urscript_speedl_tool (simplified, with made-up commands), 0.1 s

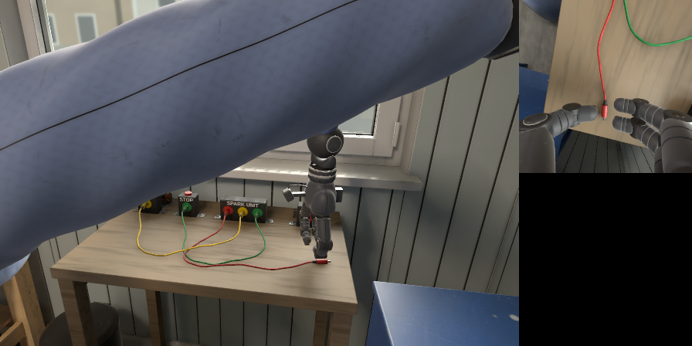R 141 421 659, 0 100 0, -8 0 100, 22, tips 0 -23 159, 15 21 160, -15 22 160. Base. Camera 467, 1 34 94, 100 -2 0

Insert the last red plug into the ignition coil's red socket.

speedl(in_tool([-0.004, -0.002, 0.066, 0.00, 0.00, 0.00]), a=5)
rq_move(218)
set_thumb([0.000, 0.000, 0.000])
set_index([0.000, 0.000, 0.000])
set_middle([0.000, 0.000, 0.000])
set_base([0.000, 0.000, 0.00])
